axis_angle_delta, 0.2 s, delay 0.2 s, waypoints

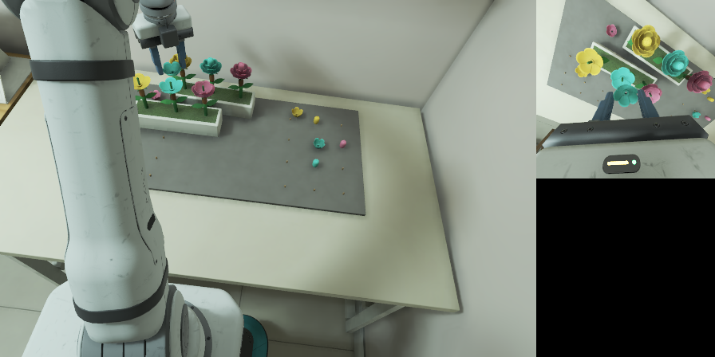R 621 108 218, 0 0 -100, 57 -82 0, 43. Base. Camera 13 -130 738, 54 -2 -84, 9 -99 8

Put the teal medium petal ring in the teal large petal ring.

position: 0.5 1.3 -2.2; rotation: 0.35 0.08 0.93 1.4; gripper: 4.1
base: 0.0 0.0 0.0
